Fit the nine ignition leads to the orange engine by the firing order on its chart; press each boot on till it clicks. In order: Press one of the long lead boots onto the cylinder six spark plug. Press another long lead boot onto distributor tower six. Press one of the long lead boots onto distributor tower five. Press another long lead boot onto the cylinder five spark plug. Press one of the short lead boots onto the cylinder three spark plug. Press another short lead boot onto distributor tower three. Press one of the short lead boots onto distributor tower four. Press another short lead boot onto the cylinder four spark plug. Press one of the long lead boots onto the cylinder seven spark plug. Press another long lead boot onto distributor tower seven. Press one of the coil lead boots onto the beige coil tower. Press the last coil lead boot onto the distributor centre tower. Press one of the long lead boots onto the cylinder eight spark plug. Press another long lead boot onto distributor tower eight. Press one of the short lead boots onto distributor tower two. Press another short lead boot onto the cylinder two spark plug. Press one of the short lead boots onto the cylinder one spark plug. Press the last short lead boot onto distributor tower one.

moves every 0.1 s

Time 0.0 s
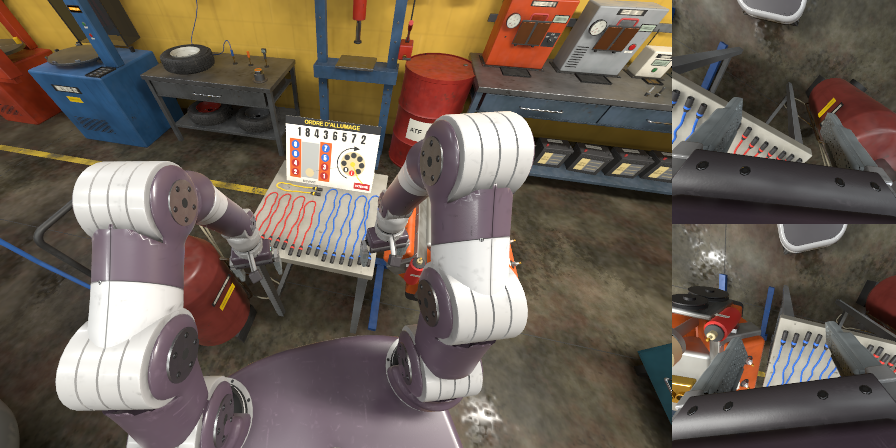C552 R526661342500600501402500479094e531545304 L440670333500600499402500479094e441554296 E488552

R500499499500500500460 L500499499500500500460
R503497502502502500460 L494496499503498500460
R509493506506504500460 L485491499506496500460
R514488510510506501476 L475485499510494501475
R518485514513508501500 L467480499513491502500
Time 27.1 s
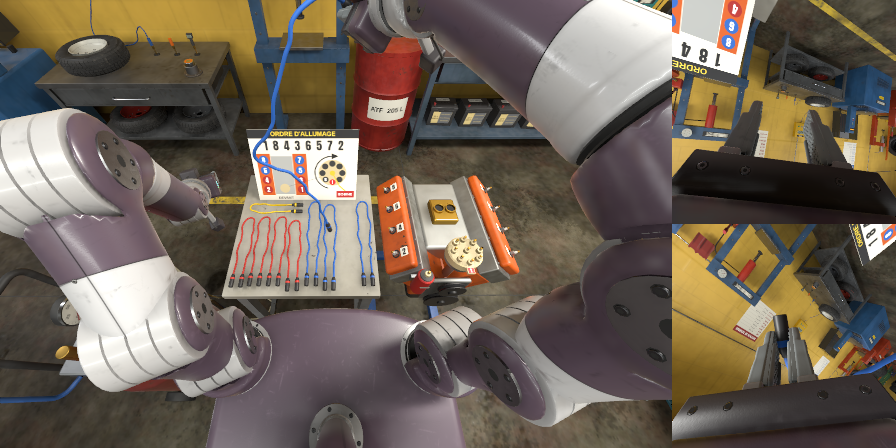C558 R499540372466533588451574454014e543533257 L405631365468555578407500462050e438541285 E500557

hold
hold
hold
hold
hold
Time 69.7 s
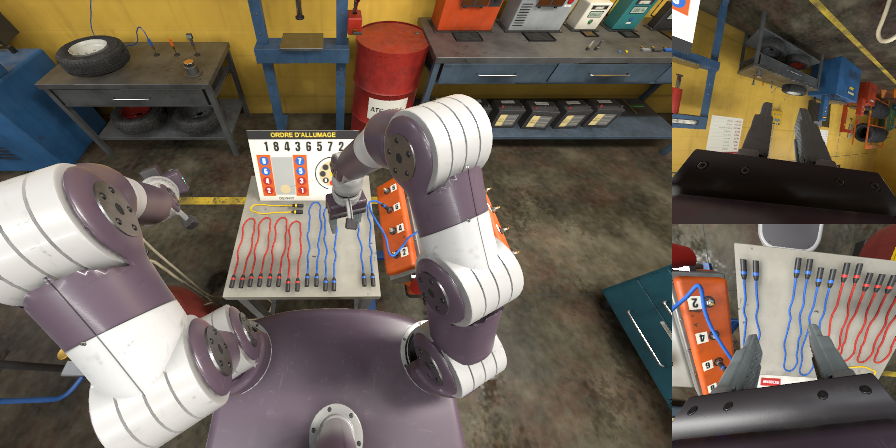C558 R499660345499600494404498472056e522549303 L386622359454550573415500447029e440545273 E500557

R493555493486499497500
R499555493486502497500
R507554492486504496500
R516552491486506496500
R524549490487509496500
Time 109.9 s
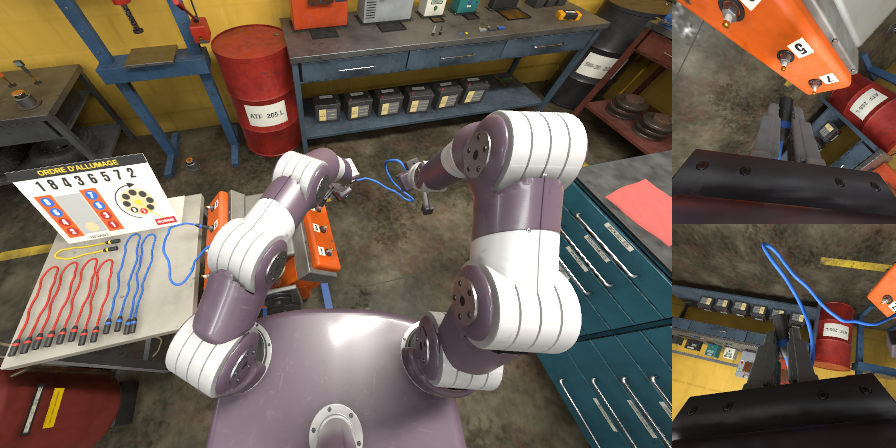C558 R549646385504571570411534471015e544551300 L489688400480589541438456565015e479592327 E500557

L495544515501500501500
L492535513
L492525509502499500500
L494513505
hold
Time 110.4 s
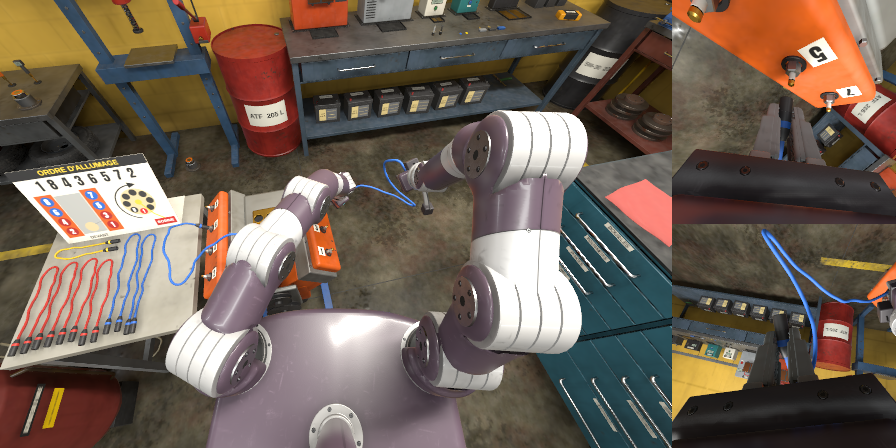C558 R549646385504571570410534471015e544551300 L487705405478588541438455564015e478610331 E500557

hold
hold
hold
hold
hold
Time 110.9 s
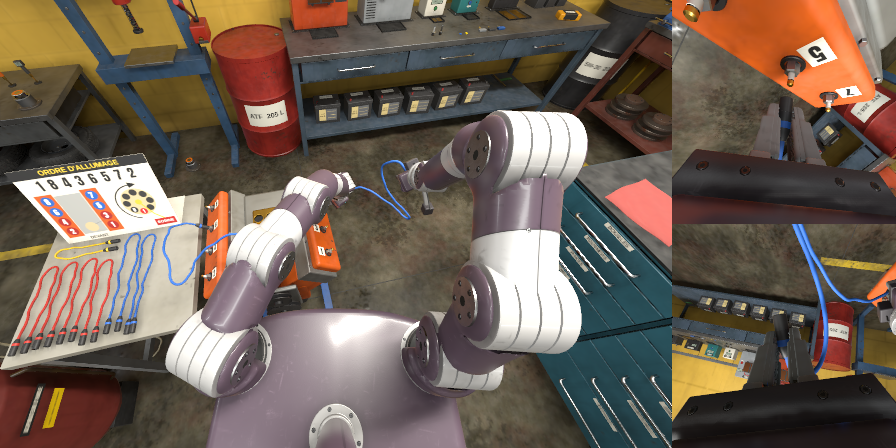C558 R549646385504571570410534471015e544551300 L486705406478588542438454564015e478611332 E500557

hold
L499499499
hold
hold
hold
hold
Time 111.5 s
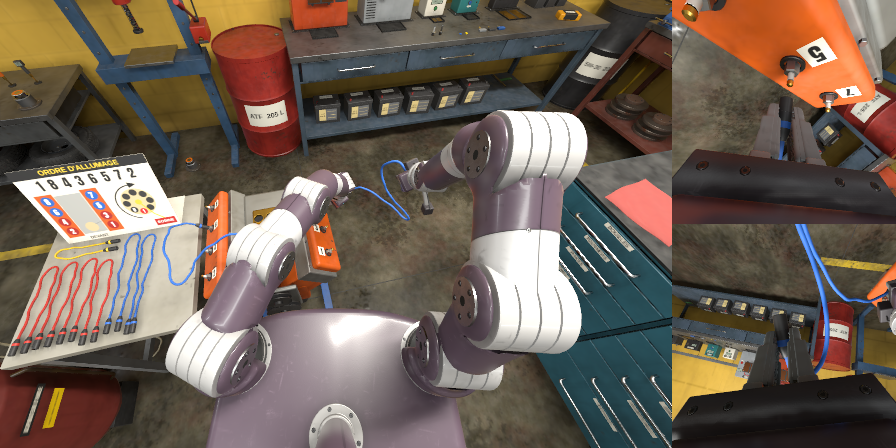C558 R549646385504571570410534471015e544551300 L486705406478588542438454564015e478611332 E500557

hold
hold
L495501498499499500500
L491504497498499501500
L491505496
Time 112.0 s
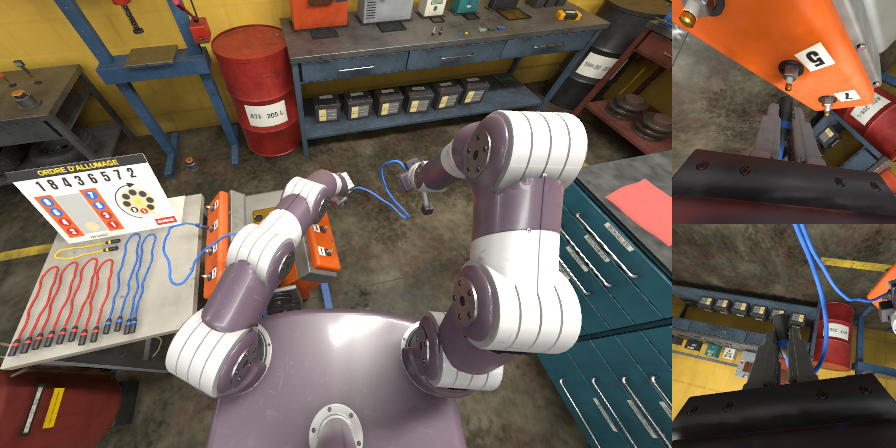C558 R549646385504571570410534471015e544551300 L484706406477589541438455564015e477611332 E500557

L493504496
L494504497
L495503498
L496502498499500500500
hold
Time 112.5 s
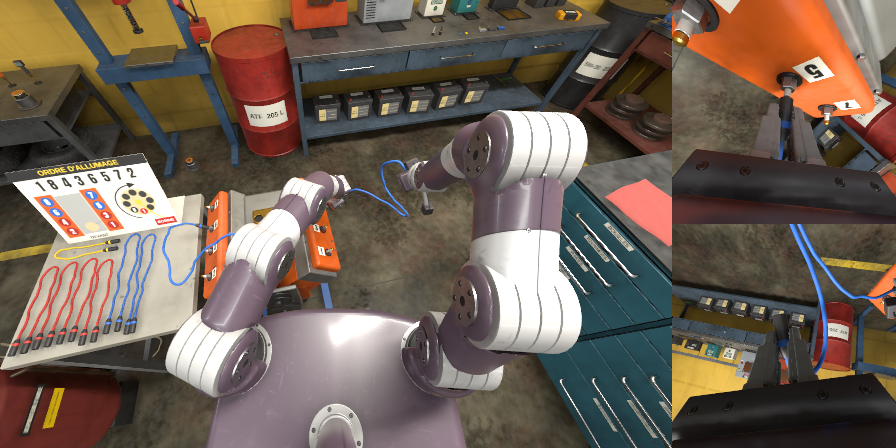C558 R549646385504571570410534471015e544551300 L482708405477589540438455564015e476612332 E500557

hold
hold
L495503498
L491506497
L489508496
